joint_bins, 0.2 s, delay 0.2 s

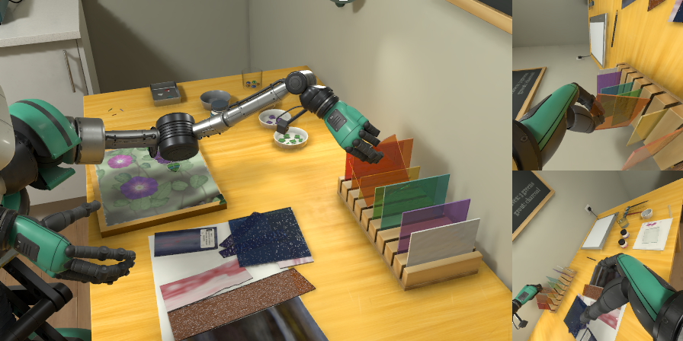R joints 91 40 -45 139 -133 84 -38, 492 17 275, 33 90 -30, 88 -40 -24, 96, tips 15 -12 123, 21 106 124, 4 106 125, -13 107 122, -28 104 102. L joints 85 49 -15 59 65 -66 -87, 748 537 191, 64 45 -62, -58 81 -2, 0, tips 14 -40 124, 22 -53 126, 6 -51 125, -10 -43 56, -22 -42 51. Torso joints 90. Camera 1001 -409 816, -41 71 -57, 87 49 -2

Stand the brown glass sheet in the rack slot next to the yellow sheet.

128 128 128 128 128 128 128 255 128 128 128 128 128 128 128 128 128 128 128 128 128 128 128 125 128 129 129 129 130 128 0 128 128 128 128 128 128 128 128 128 128 128 128 128 128 128 128
